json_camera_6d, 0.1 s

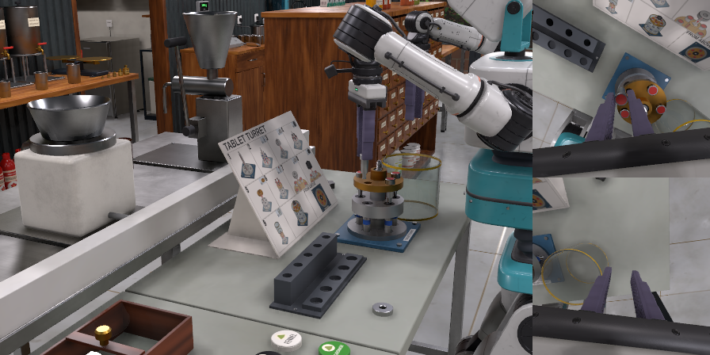R 424 -180 1834, 1 96 29, 66 -23 71, 35. L 233 -58 1508, 2 96 28, -19 -27 94, 23. Base. Camera 614, -2 -96 -29
{"right": {"position": [0.424, -0.180, 1.834], "rotation": [-0.749, -0.182, 0.637, 0.663, -0.225, 0.714], "gripper": 0.035}, "left": {"position": [0.233, -0.058, 1.508], "rotation": [-0.982, 0.068, -0.176, -0.188, -0.272, 0.944], "gripper": 0.023}, "base": [0.000, 0.000, 0.000]}

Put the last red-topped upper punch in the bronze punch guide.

{"right": {"position": [0.424, -0.180, 1.834], "rotation": [-0.749, -0.182, 0.637, 0.663, -0.224, 0.715], "gripper": 0.035}, "left": {"position": [0.244, -0.056, 1.527], "rotation": [-0.980, 0.075, -0.183, -0.197, -0.278, 0.940], "gripper": 0.000}, "base": [0.000, 0.000, 0.000]}
